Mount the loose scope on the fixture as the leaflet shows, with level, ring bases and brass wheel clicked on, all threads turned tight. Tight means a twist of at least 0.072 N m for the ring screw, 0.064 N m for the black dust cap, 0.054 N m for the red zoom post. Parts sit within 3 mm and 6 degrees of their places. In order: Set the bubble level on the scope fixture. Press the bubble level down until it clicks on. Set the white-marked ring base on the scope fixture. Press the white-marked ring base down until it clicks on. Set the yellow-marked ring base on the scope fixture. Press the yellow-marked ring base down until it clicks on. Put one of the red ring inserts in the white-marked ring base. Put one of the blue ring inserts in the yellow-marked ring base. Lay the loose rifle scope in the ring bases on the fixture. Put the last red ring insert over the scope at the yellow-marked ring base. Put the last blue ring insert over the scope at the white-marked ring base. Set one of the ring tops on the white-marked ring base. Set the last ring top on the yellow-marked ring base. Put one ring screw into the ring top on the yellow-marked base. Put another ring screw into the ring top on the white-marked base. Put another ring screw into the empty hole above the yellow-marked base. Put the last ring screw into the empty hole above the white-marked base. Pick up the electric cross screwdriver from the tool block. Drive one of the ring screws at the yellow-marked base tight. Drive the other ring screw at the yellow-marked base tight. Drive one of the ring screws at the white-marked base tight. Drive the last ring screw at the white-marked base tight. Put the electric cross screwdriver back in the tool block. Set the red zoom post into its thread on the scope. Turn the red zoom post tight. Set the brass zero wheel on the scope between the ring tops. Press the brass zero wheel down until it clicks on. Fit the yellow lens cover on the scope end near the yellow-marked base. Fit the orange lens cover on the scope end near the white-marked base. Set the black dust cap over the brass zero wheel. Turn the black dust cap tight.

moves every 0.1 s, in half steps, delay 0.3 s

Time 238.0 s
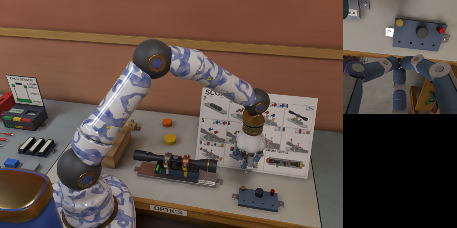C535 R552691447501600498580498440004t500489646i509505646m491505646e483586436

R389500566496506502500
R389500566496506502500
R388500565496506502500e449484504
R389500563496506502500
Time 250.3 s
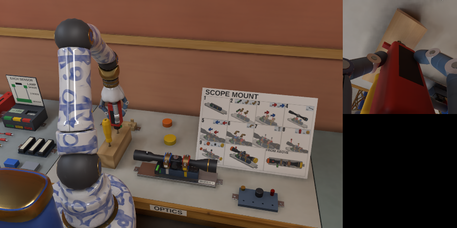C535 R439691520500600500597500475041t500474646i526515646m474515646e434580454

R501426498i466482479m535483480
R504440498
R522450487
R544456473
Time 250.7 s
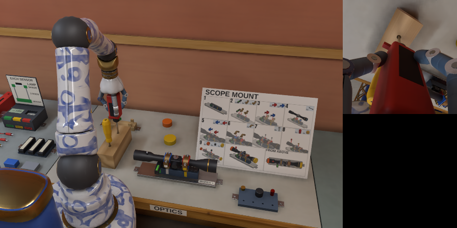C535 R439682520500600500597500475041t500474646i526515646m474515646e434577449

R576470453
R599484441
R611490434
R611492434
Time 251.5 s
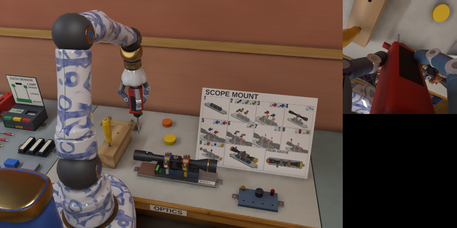C535 R465666504500600500597501475041t500474646i526515646m474515646e440570434

R611490434
R607490436i465482478m535483479
R586494447
R565500462
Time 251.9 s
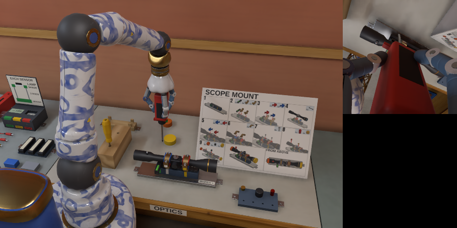C535 R486665491499600500597501475041t500474646i526515646m474515646e445569429

R536508480
R511514493
R500510500
hold
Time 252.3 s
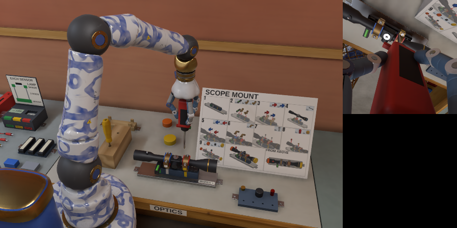C535 R506664479499600500597501475041t500474646i526516646m474515646e451570430

hold
R498498499
R498500499
R497504501499500497500
R495508504
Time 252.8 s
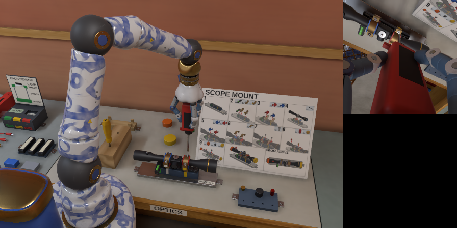C535 R509666477500600500597500475041t500474646i526516646m474515646e452571431

R492512505499500497500
R493512503499500497500
R496508500
R498504499
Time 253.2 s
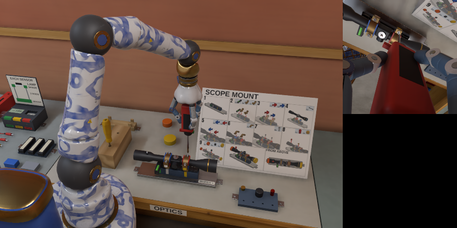C535 R509667478501600499597499475041t500474646i526516646m474515646e451570431

R500502500
R500504500t500524489i464483478m536484479
R500504500
R500504500
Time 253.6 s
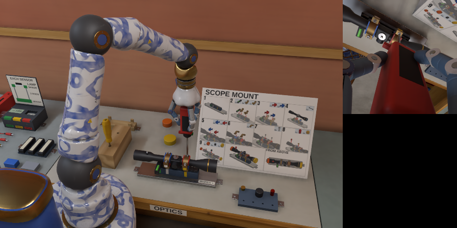C535 R508670478502600499597498475041t500474646i526516646m474515646e451571431

R500504500
hold
hold
hold
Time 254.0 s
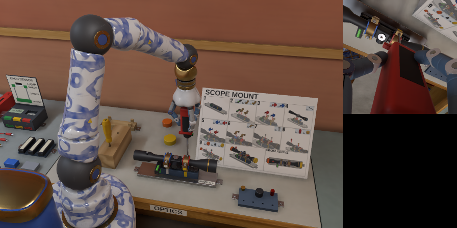C535 R508670478502600499597498475041t500474646i525516646m474516646e451571432

R500506500
hold
R500506500
R500508500
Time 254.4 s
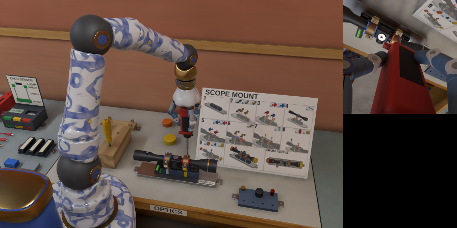C535 R508670478502600499597498475041t500474646i525516646m474516646e451571432

hold
hold
hold
R500508500
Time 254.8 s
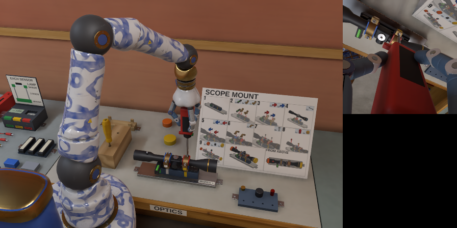C535 R508671478502600499597498475041t500474646i526516646m474516646e451571432

hold
R500508500500502500500
hold
hold
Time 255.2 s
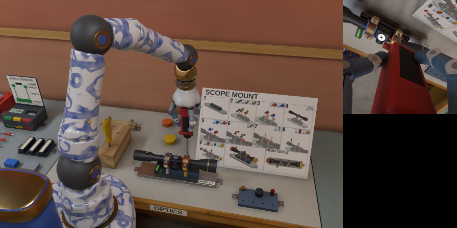C535 R508671478502600499597498475041t500474646i526516646m474516646e451571432

hold
Rt500522489i464483477m537484478
hold
R500508500
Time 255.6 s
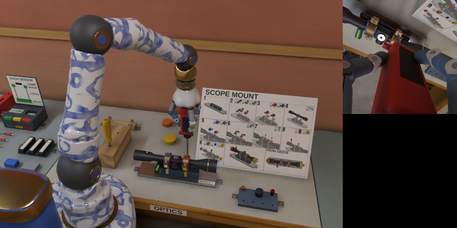C535 R508671478503600499597497474041t500474646i526516646m474516646e451571432

Rt500522490m536483479
hold
R500508500
R500508500499502502500
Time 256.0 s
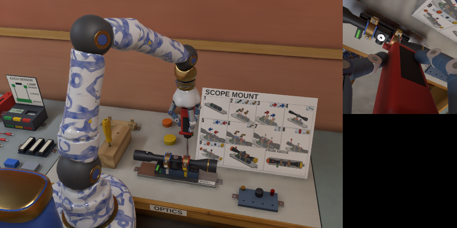C535 R508671478503600499597497474041t500475645i526516646m475517646e451571432

hold
R500508500
hold
Rt500521491i463484478m535483479
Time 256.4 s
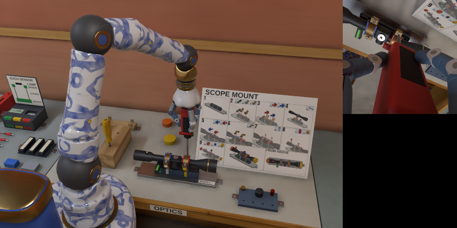C535 R508671478502600499596498473041t500475645i526516646m475517646e451571432

R500510500
hold
R498508499
hold
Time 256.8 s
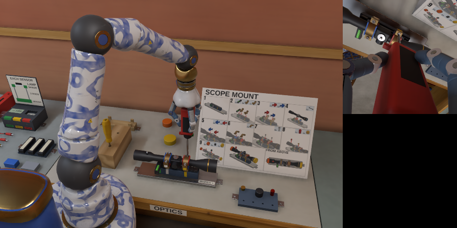C535 R508671478502600499596498473041t500475645i526516646m475517646e451571432

hold
R500508500
R500508500500502500500
hold
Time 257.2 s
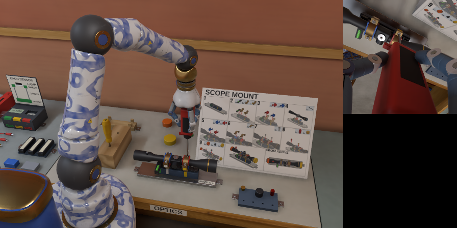C535 R508671478502600499596498473041t500475645i526517646m475516646e451571432

R500508500
hold
R500508500
R502498501500500500500
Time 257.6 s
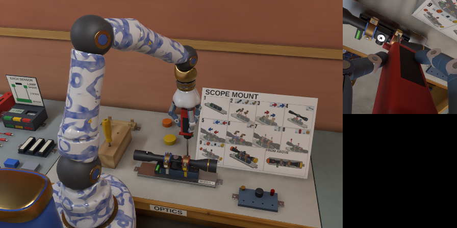C535 R508672478503600499596497473041t500475645i526517646m475517646e451571432

Rt500520491m536482478
hold
hold
R500500500
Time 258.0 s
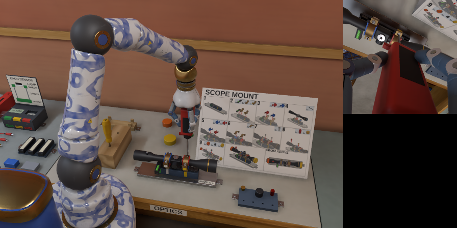C535 R508671478502600499596497473041t500475646i526516646m475517646e451571432

hold
R500498500500496500500i462486477m536482477
R500498500500490500500
R500496500500486500500
R500494500501484498500i462484476m535483479
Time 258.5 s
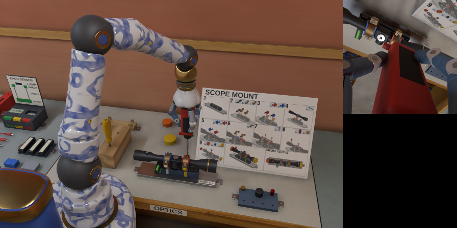C535 R508671478502600499596498473041t500475646i526516646m475517646e451571432

R500492500501486498500
R500486500
R499474497500502500500
R499462495500506500500
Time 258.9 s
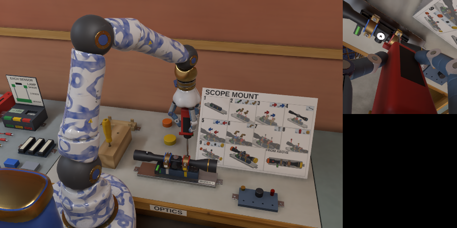C535 R508671478503600500599497484041t500474646i526517646m474516646e451571432

R493466473500510500500
R486482442500516500500
R485502437499516502500
R490518459497512501500t500520491m536484478
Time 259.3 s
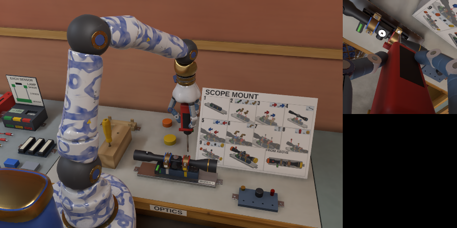C535 R508665477503600500598497483041t500474646i525517646m474516646e450570429

R496520484
R498510496
hold
hold
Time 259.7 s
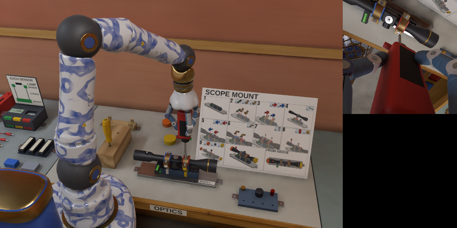C535 R505666467502600499596497474041t500474646i525517646m474516646e447568422

hold
hold
R500498500i463484477m537485478
R500500500
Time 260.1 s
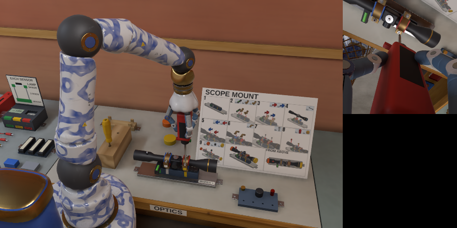C535 R505668466502600498596497473041t500474646i525517646m474516646e447568422

hold
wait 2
R499502502
R499506502501500503500
R499506502
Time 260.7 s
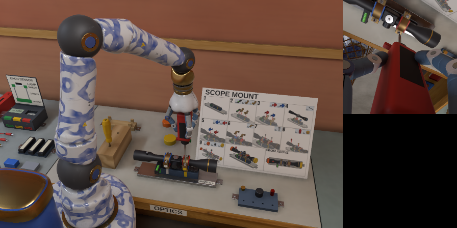C535 R505668466502600498596497473041t500474646i525517646m474516646e447568422

R500504500
R500504500
R500504500
R500504500
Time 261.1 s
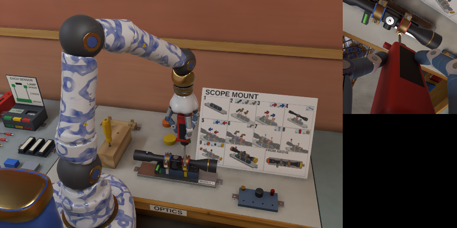C535 R505669467501600499596499473041t500474646i525517646m474516646e448568423

R500504500
hold
hold
R500504500t500519492i464484478m537486479
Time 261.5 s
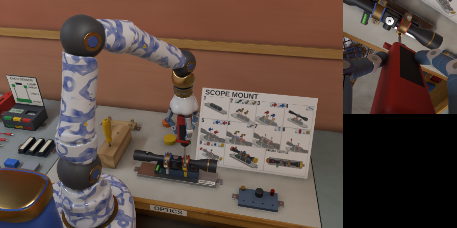C535 R505670467501600498596498473041t500475646i525517646m474516646e448568424

hold
R500506500
R500508500500502500500
hold
hold
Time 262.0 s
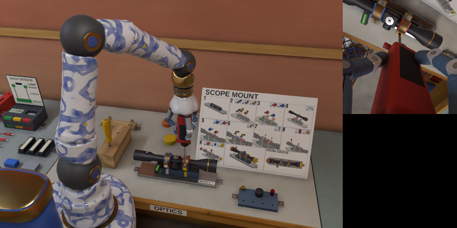C535 R505671467501600499596498473041t500475646i526517646m475516646e448568424

hold
R500508500
hold
hold
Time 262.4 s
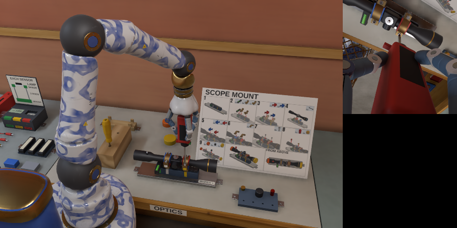C535 R505671467502600498596498472041t500475646i526517646m475516646e448568424

hold
hold
hold
hold
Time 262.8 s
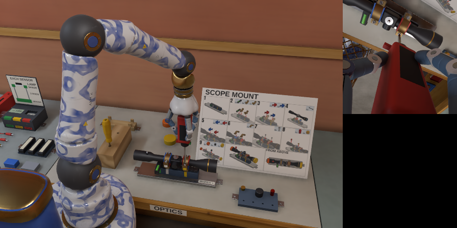C535 R505671467502600498596498472041t500475646i526517646m475516646e448568424

hold
hold
R500508500500502500500
hold
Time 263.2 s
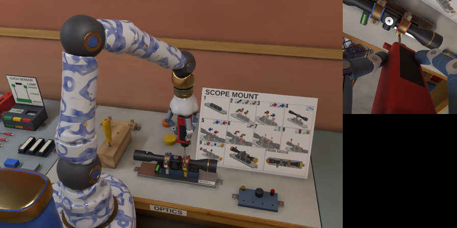C535 R505671467502600498596498472041t500475646i526517646m475516646e448568424

hold
hold
hold
R500508500
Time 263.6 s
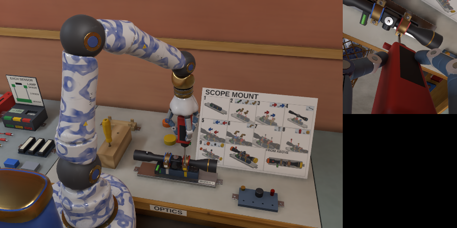C535 R505671467502600498596498471041t500475646i526517646m475516646e448568424

hold
hold
Rt500518493i463485478m537485478
R498508499499502502500
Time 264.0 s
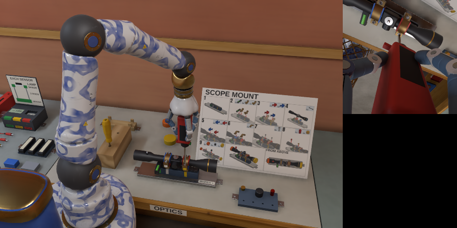C535 R505671467502600498596498471041t500475646i526517646m475516646e448568424

hold
R500508500
hold
hold
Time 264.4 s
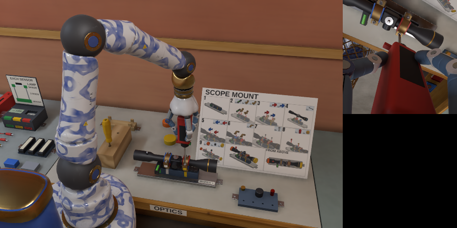C535 R505671467501600498596498471041t500475646i526517646m475516646e448568424

hold
R500508500
R500508500500502500500
hold
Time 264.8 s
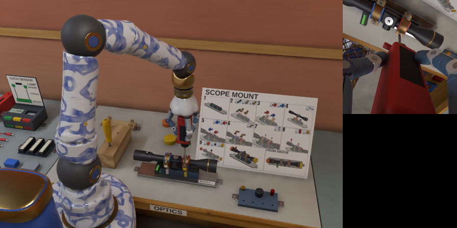C535 R505672467501600498596498471041t500475646i526517646m475516646e448568425

hold
R502498501500500500500
hold
Ri461487478m537483476
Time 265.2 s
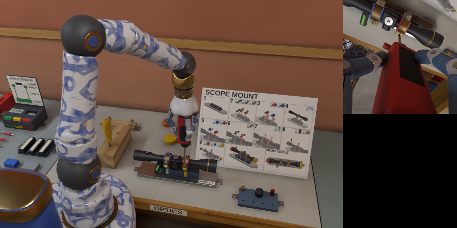C535 R505672467501600498595498470041t500475646i526516646m475517646e448568425

hold
R500500500
R500500500500500500500
R500498500500494500500i460488477m536483477
R500496500500488500500
R500496500501484498500m535484478
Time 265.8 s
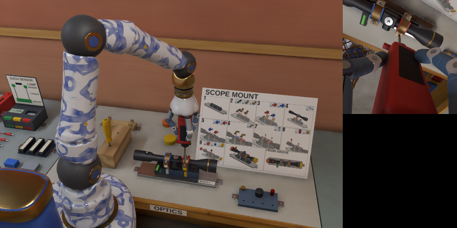C535 R505671467501600498596498471041t500474646i527515646m476517646e448568425

R500494500501484498500
R501490498498490499500
R501482498
R498472499500502500500
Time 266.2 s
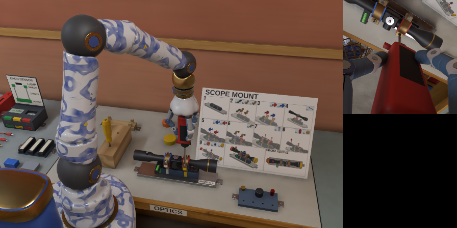C535 R505671467501600499598499478041t500474646i526517646m475516646e448568424

R493464500500504500500
R468470506500508500500
R441484516500512500500
R424496517500514500500
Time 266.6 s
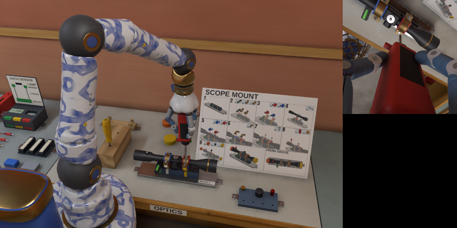C535 R505669467502600498598498483041t500475646i525517646m474516646e447568423

R426502518500512500500
R451512512500510500500
R477520507
R495516501499502502500
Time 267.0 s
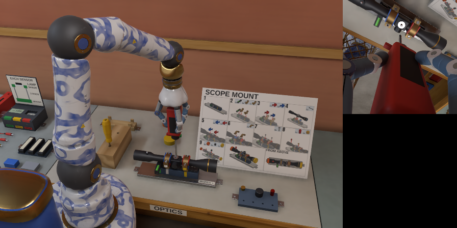C535 R495664469502600498597498475041t500475646i525517646m474516646e443566417

hold
R498498499
hold
R500500500t500517493i462485477m537486479
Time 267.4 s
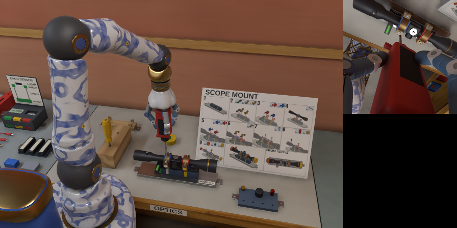C535 R488668471502600498595497470041t500475646i525517646m474516646e442566417

R500504500502500501500
R501508498503500502500
R501508498
R500504500
